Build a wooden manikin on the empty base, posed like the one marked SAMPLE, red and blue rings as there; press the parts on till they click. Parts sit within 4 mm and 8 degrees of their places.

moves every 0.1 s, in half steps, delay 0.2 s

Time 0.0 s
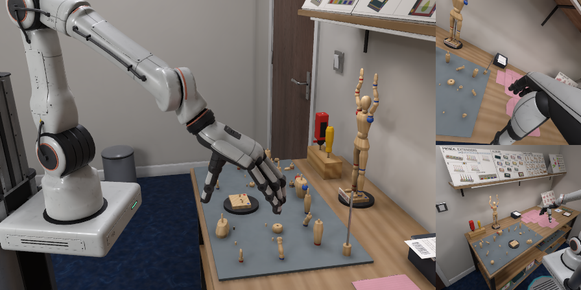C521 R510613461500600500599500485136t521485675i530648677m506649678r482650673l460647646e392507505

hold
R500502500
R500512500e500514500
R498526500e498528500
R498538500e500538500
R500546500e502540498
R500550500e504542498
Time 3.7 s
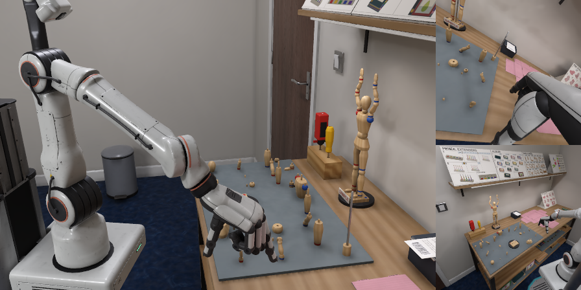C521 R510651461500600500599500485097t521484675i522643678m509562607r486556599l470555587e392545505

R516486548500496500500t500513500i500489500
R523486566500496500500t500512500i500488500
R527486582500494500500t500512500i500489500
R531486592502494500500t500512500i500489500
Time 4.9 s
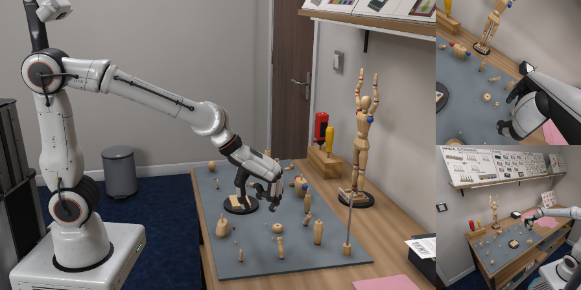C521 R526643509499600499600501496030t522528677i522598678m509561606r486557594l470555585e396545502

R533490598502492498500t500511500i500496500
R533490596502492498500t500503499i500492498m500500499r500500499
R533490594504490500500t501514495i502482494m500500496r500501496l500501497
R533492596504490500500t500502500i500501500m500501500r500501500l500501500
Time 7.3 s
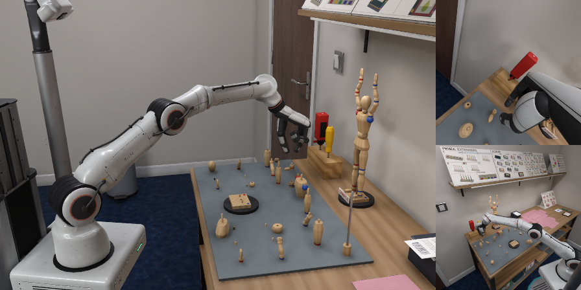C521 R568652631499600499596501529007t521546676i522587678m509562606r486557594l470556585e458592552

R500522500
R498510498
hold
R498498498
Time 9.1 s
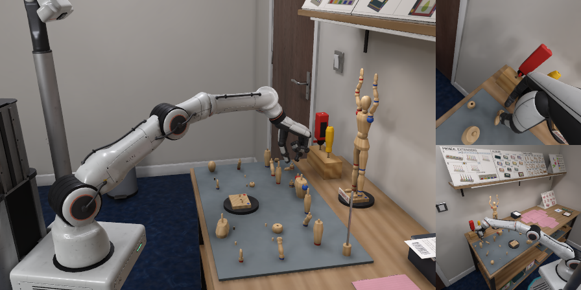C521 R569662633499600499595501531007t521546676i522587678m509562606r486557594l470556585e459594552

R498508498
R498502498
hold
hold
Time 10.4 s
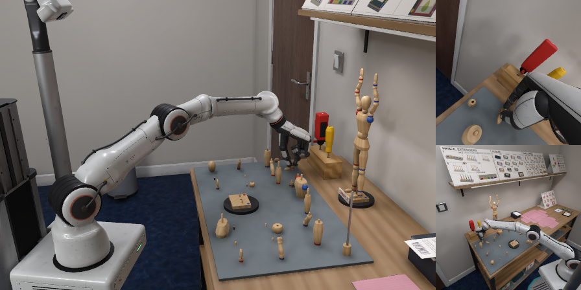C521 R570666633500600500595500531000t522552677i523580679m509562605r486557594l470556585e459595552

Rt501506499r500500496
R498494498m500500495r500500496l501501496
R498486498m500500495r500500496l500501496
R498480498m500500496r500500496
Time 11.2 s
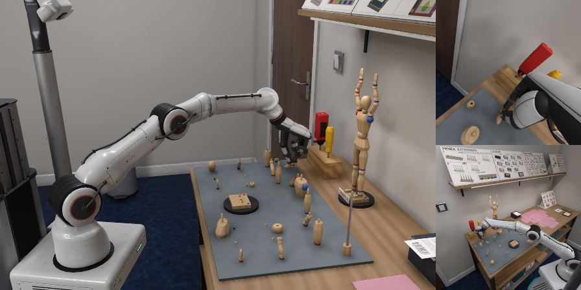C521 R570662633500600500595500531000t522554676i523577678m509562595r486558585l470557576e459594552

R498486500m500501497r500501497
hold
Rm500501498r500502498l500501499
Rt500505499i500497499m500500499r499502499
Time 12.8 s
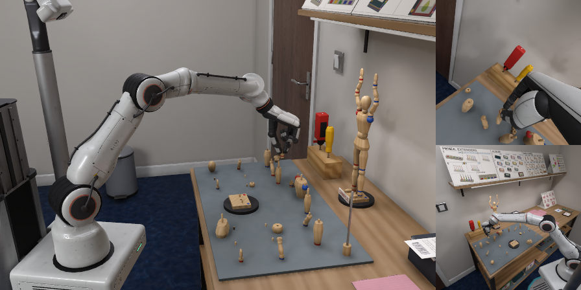C521 R555645615502600500597498526000t522554676i523578678m509562595r486559585l469558577e445568539

R435496423498506502500m500501496r500501497l500501497
R433500421498508502500i500494498r500501497
R433502419498508502500m500500498
R435504419496506500500
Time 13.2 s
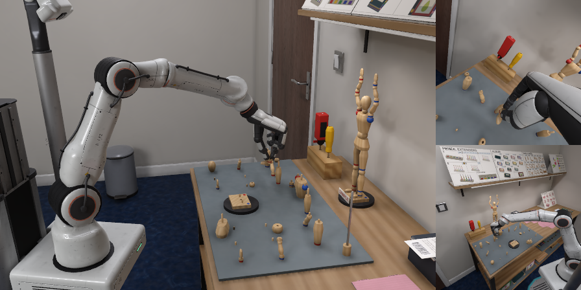C521 R541644598503600501598497521000t522554676i524577678m509564591r486560581l469559574e430554527

R435506423496506500500
R437510425498506502500
R441512428498504502500
R449514436496504502500
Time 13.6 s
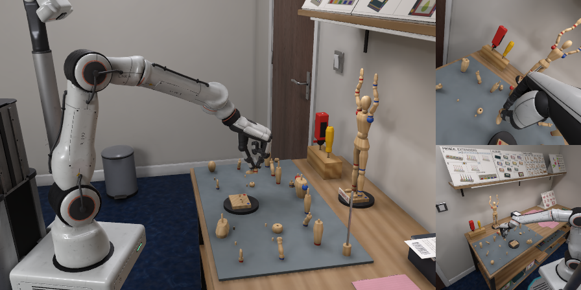C521 R526646581504600500599496516000t522554676i523577678m509564590r486561580l469559573e415547515

R458516446496504502500
R466522458
R476526470498502502500t501506498i501495498m500500499r499501499l501500499
R488524482i501496499l501500500
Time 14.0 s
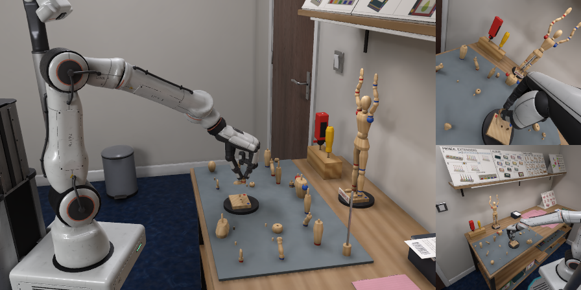C521 R516649568504600500599496514000t522554676i523577678m509564590r486561580l469559573e403545506

R496520492500502502500t501503499i500498499m500500502r500499501l501499501
R498514496m500499504r500498503l501499503
Ri500497499m500499505r500499504l501499504
R500500498498500500500m500499504r500499503l501499503
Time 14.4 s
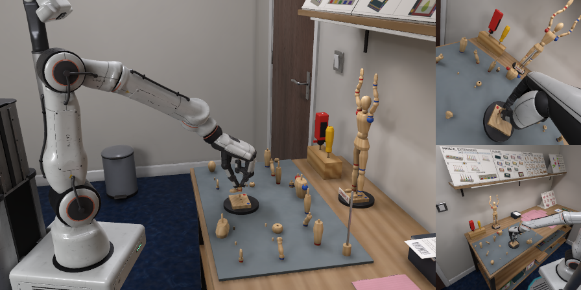C521 R513655565503600500599497512000t522554676i523578678m509564591r486560581l469558573e401545505

hold
hold
hold
hold
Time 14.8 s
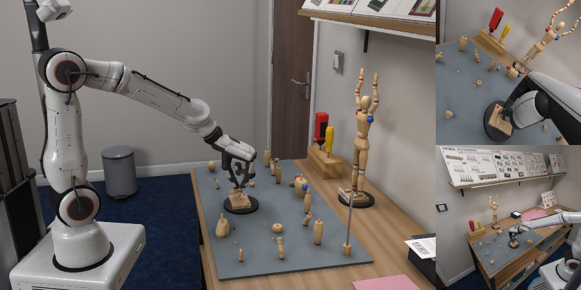C521 R513655565503600499599497512000t522554676i523578678m509562596r486559585l470557577e402545505

hold
R500500498
hold
Rm500500501r500500501l500500501
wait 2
R498500498500500498500
R498502498
R498504498
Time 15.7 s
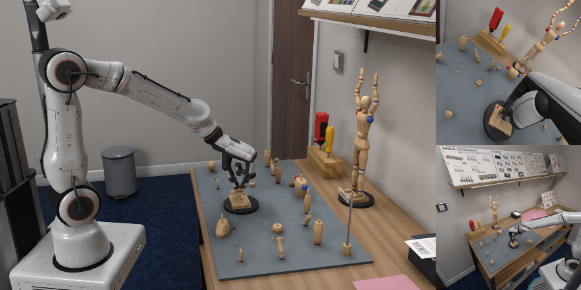C521 R513655565503600499599497512000t522554676i523578678m509562597r486559586l469557578e402545505

R498506498
R498508498
R500508498
R500506498
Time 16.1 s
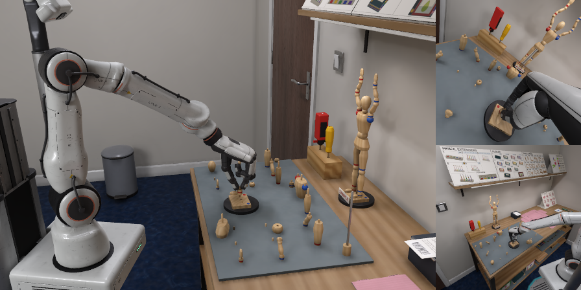C521 R513656564504600498599497513000t522554676i523578678m509562597r486559586l469557578e402545505

hold
R498498498
hold
hold
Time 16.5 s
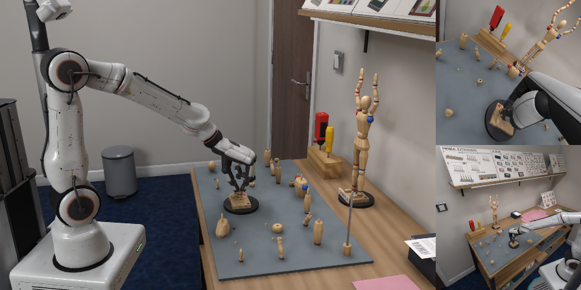C521 R513658564504600498599497512000t522554676i523578678m509562597r486559586l469557578e403545506

R498500498500498500500
R500502498
R500504498
Rt500503499
R498500498t500501500i500499500
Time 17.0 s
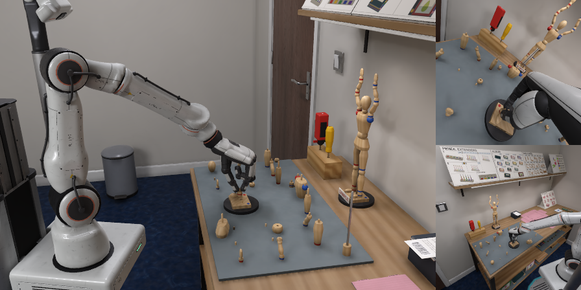C521 R513658564504600498599497513000t522554676i523578678m509562597r486559586l469557578e403545506

Rt500499500i500501500
Rt500499500i500501500
Rt500498500i500502500
Rt500498500i499503500
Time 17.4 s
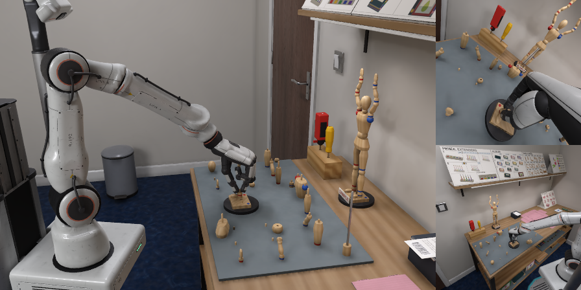C521 R513659564504600498599497513000t522553676i523578678m509562597r486559586l469557578e403545506

Rt500496500i499505500
Rt500495500i499507500m500500503r500500503l500500502
Rl501498504
Rt500497500m500500503r500501504l501499505
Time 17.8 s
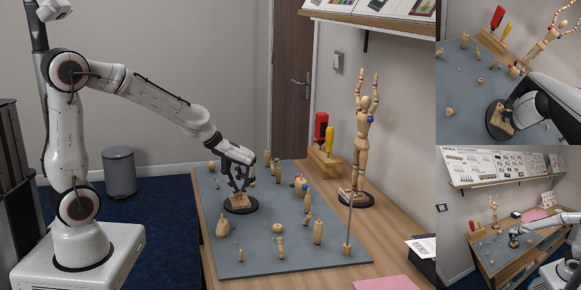C521 R513659564504600498599497513000t522550676i523581678m509562597r486559586l469557578e403545506

Rm499500503r500500503l501499503
Rm499500503r500500503l501500503
Rm500500503r500499502
Rm500500503r500499502l500500501
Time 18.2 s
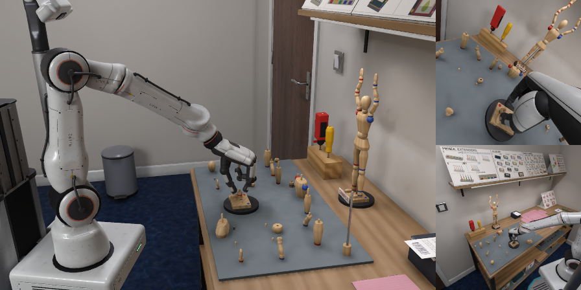C521 R513659564504600498599497513007t521546676i522587678m509562601r486559590l470556583e403545506

hold
Rr500499501
R500490498
R500478500500498500500
R506470504500492498500
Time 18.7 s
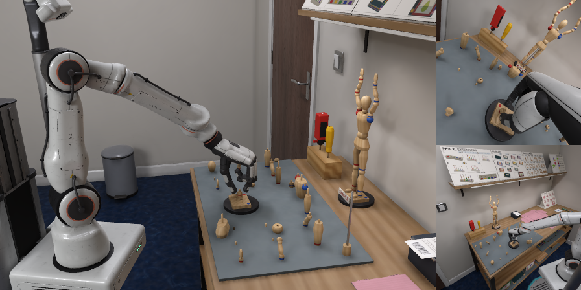C521 R513659564504600498599497513007t522546676i522587678m509562605r486557593l470555584e403545506

R516468508498484498500
R532470518496478500500
R548476528496472502500
R554484532496468500500
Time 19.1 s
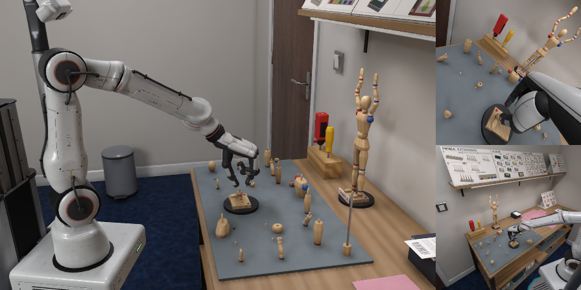C521 R516652566505600497597496522007t522546676i522587678m509562605r486557594l470555584e402545505

R554490532496466498500
R550492530498466498500
R548494528498468498500
R546498528498466498500
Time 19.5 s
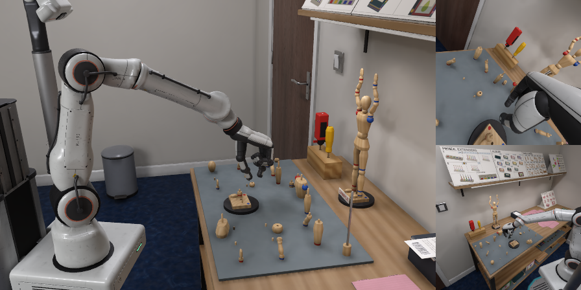C521 R528650573505600494589498545007t522546676i522587678m509562605r486557594l470555584e412546510

R546500526498466496500
R544500526500466496500
R542500526500466496500
R544504526498466498500
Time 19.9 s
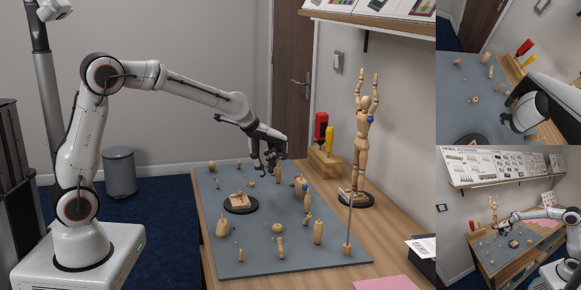C521 R538649580508599492574499567007t522546676i522587678m509562605r486557594l470555584e423550515

R544506528498468498500
R548508530500468496500
R552510530500466496500
R550516530500468496500
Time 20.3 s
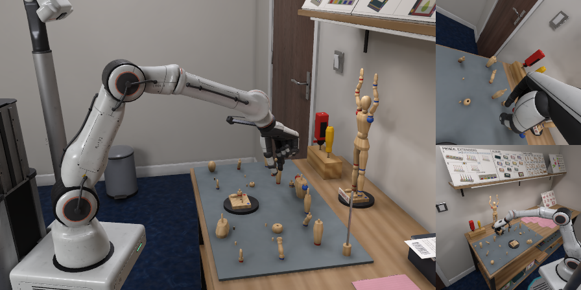C521 R549651586511599492555500584007t522546676i522587678m509562605r486557594l470555584e436555519

R546520528500472496500
R534526520500478496500
R520530512500482498500
R508524504502490498500
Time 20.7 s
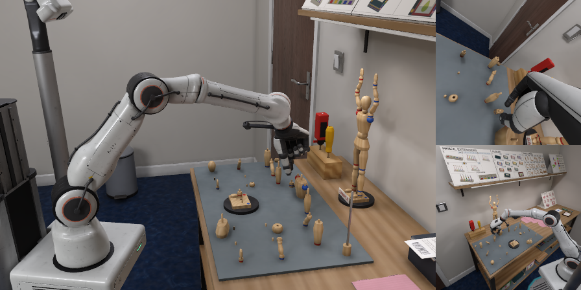C521 R560655593516599494534501594007t522546676i522587678m509562605r486557594l470555584e450565524

R502516500502496498500
R498508498
hold
hold
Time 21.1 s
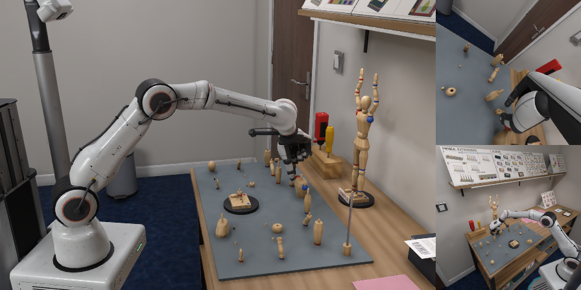C521 R562660594517598495527501596007t522546676i522587678m509562605r486557594l470555584e455570525

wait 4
R496496498
hold
hold
hold
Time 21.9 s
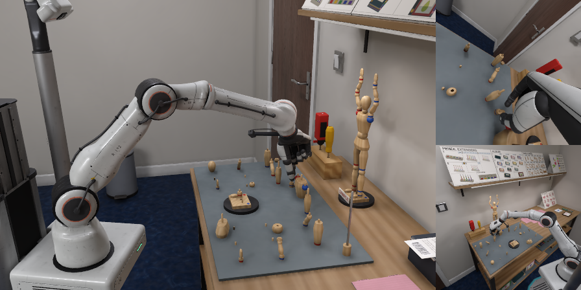C521 R562660594517598495527500596007t522546676i522587678m509562605r486557594l470555584e455570525

R498504500
R498508500
R498516500
R498518500
R496518500
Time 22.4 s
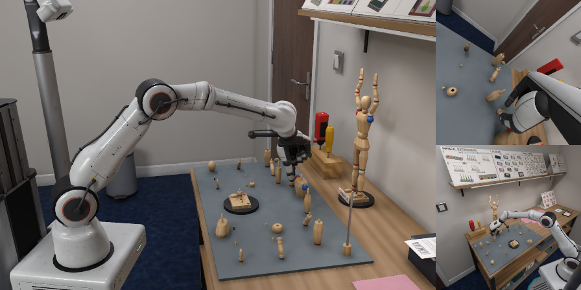C521 R562662594517598495527500596007t522546676i522587678m509562605r486557594l470555584e455570526

R496514500
R498508498
R498504498
hold
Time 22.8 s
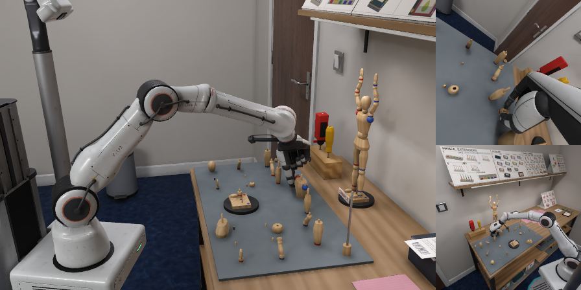C521 R562666594517598495527500596007t522546676i522587678m509562605r486557594l470555584e456571526

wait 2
Rt500504500i501495500
hold
Rt500504500i501494500
Rt500504500i500495500
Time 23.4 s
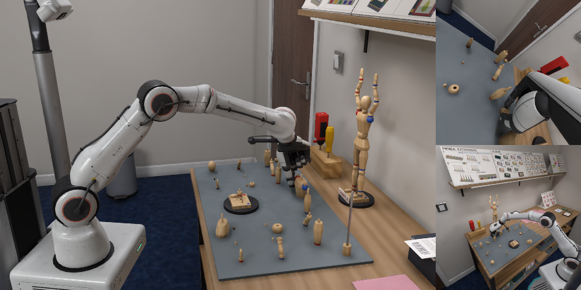C521 R562666594517598495527500596006t522547676i522586678m509562605r486557594l470555584e456571526

Ri500495500
Rt500500499i500498499
Rt500504499i501494498m500499498r500500498l501501499
Rt500506498m500500495r500500496l501501496
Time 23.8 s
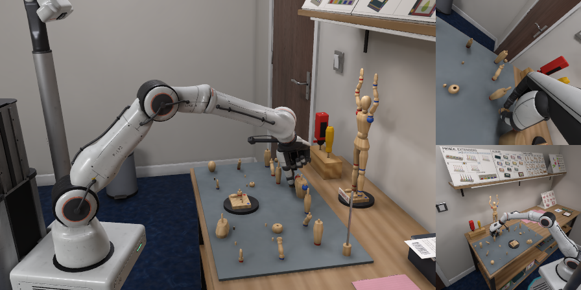C521 R562666594517598495527500596000t522551677i523580679m509562605r486557594l470555584e456571526

R498496498i501494498m500500495r500500496
R498492498t501506498i501494498m500500495r500500496l501500496
R498486498t501505499m500500496r500500496l500501497
R498482498m500500496r500501496l500501497
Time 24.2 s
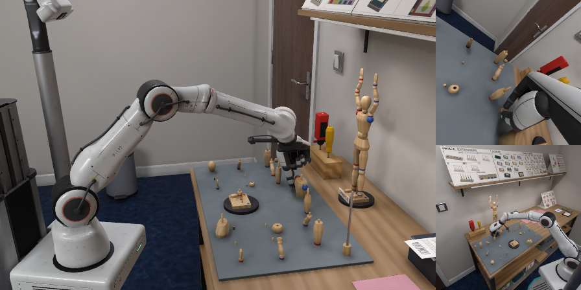C521 R562666594517598495527500596000t521552676i523578678m509562601r486557590l470556581e456571526

R500474498t501505499i501496499m500500496r500501496l500501497
R498472500m500500496r500501496l500501497
R498474500t501505499i501495499m500500496r499501496l500501497
R498482498500500502500m500501496l500501497
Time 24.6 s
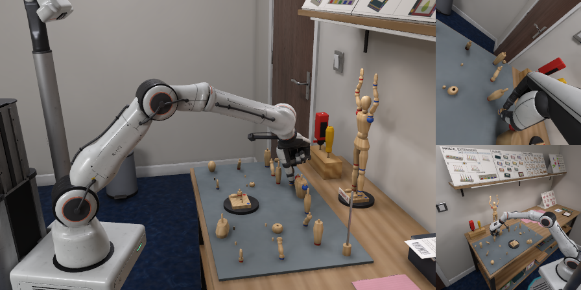C521 R562663594517598495527500596000t522553676i523577678m509562595r486558585l470557577e455570526

R498488498t500506498i500494498m500501497r499502498l500501498
hold
hold
Rt501507498m500500499r500502499
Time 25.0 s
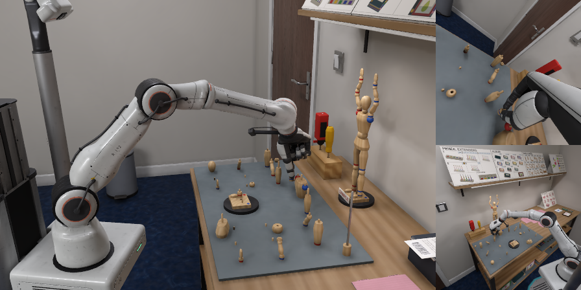C521 R562659594516599495527501596000t522553676i524576678m509564591r486559581l469559573e455570526

hold
R498490498500504500500
R498478498500512498500
R494466498502522498500
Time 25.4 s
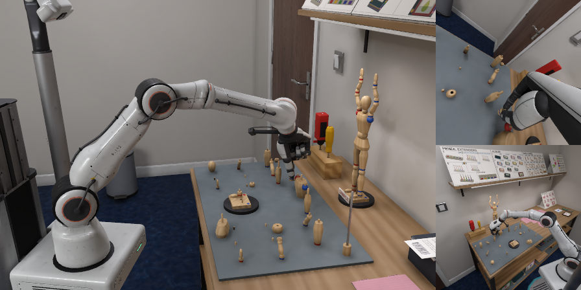C521 R562659594516599495527501596000t521553676i523576678m509564590r486561580l469559573e455570526

R490456500502530500500
R484452498500534500500
R480454496498534498500
R478460494500536498500
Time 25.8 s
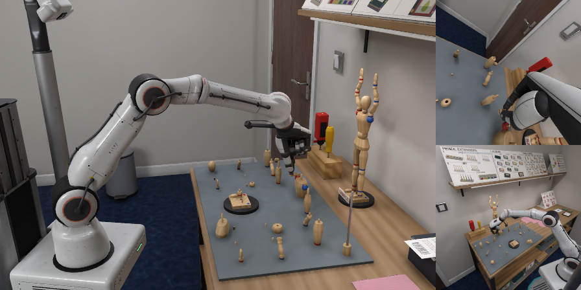C521 R561652594515599494542500591000t521553676i523576678m509564590r486561580l469559573e450566525

R474466494500536498500
R472474492498536500500
R472478492498534500500
R472482490498534498500
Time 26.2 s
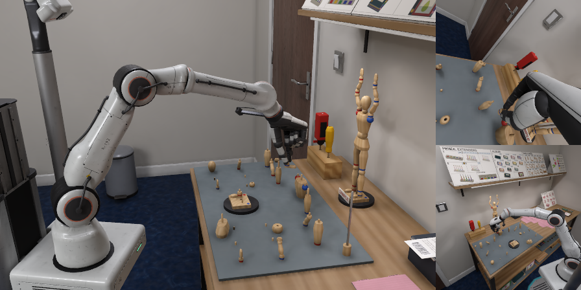C521 R557644593513599490565499576000t521553676i523576678m509564590r486561580l469559573e440559524

R470484490498536498500
R472486488498536500500
R474490488498536500500
R474492488498536500500
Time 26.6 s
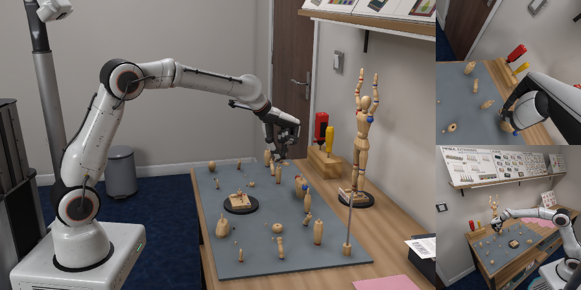C521 R551640591511599487583498555000t521553676i523576678m509564590r486561580l469559573e433555524

R474494486498536500500
R476494486498536500500
R476496486496536500500
R476498486496536500500
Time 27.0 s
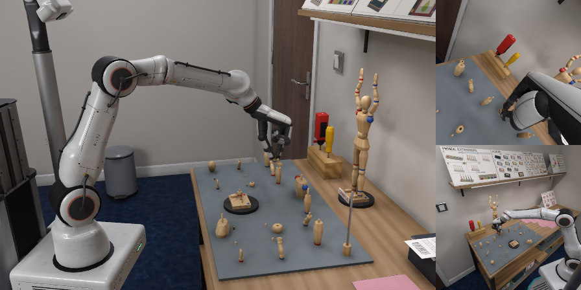C521 R545639589507599485595498531000t521553676i523576678m509564590r486561580l469559573e428553524

R476498484496536500500
R478500484498536500500
R478502484498536500500
R478502484496536500500
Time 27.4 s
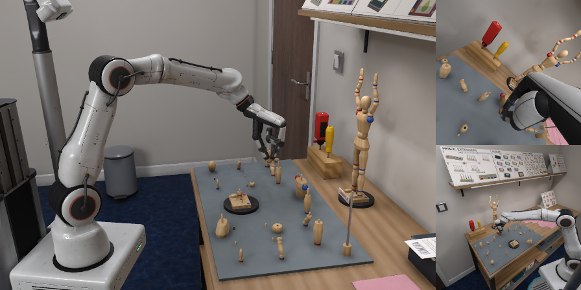C521 R540638585503599484600497503000t521553676i523576678m509564590r486561580l469559573e426553526

R478502482496536502500
R480502482498536502500t502507498
R480504482498536502500
R480504482496536502500
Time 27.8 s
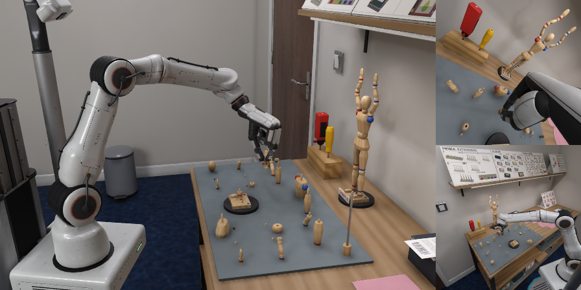C521 R536638582499599483597497476000t521553676i523576678m509564590r486561580l469559573e427554528

R480504482496536502500
R480506480498536502500
R480506480498536502500
R480506480498536502500
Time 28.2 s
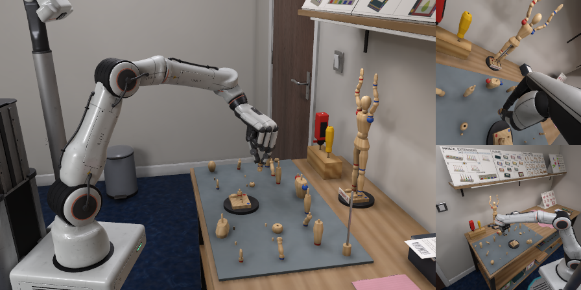C521 R532639578495599484587496450000t522553676i523576678m509564590r486561580l469559573e429556532

R480506480496536502500
R480508478496536502500
R482508478498536502500
R482508476498536502500
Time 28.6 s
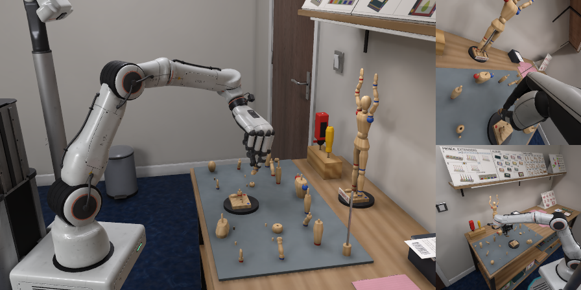C521 R527640574491598486569496428000t522553676i523576678m509564590r486561580l469559573e432558534

R482508474498536502500
R480510472498538502500
R480510472498538502500
R480512472498536504500
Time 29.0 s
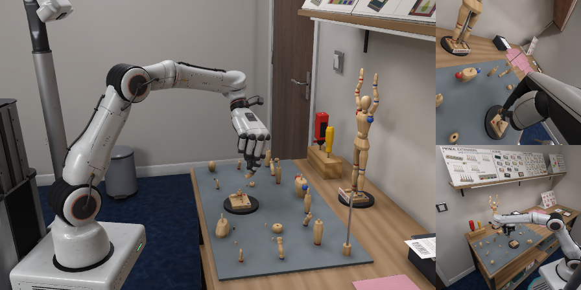C521 R524642570487598488547495412000t522553676i523576678m509564590r486561580l469559573e435561536

R482514470498534504500
R482514468498536502500
R480516468500538502500
R482518468500536504500
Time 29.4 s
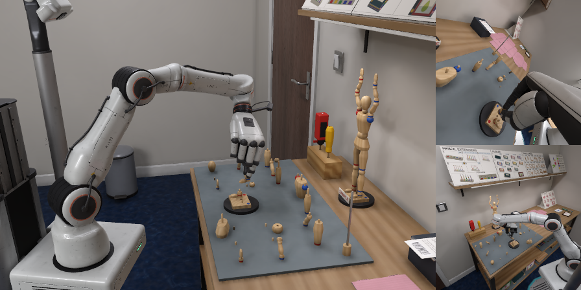C521 R520644564484598491522495402000t522553676i523576678m509564590r486561580l469559573e439563536

R484522466498536504500
R488524470498536502500
R490526476500536502500
R492524484500526502500
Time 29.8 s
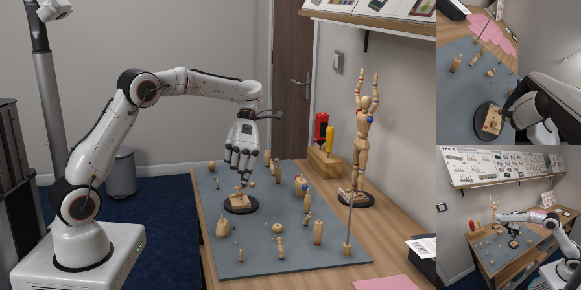C521 R516649557482598496494495400000t522553676i523576678m509564590r486561580l469559573e443564534

R496522492500512502500
R498512498
R498504498
hold
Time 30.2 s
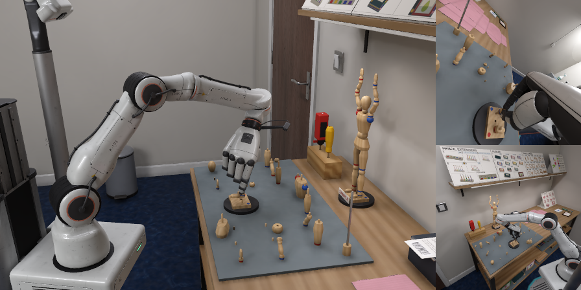C521 R515654554481598499474494404000t522553676i523576678m509564590r486561580l469559573e446567534

hold
hold
R498500500500500498500
R496504498500500496500
R496506498
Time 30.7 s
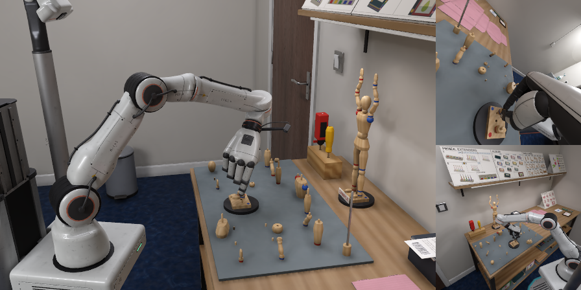C521 R515655554480598499474494403000t522553676i523576678m509564590r486561580l469559573e447567534

R498504498
R498506498
R498508498
hold
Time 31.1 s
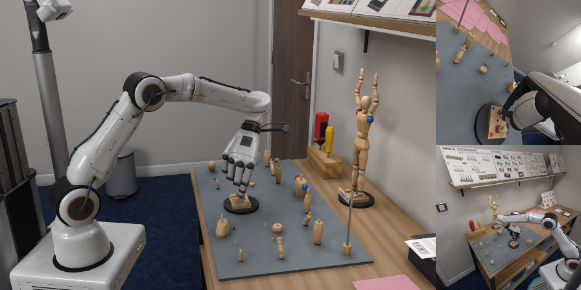C521 R515656554482598499474495403000t522553676i523576678m509564590r486561580l469559573e446566534

hold
hold
R498500498
R498504498
R498504498
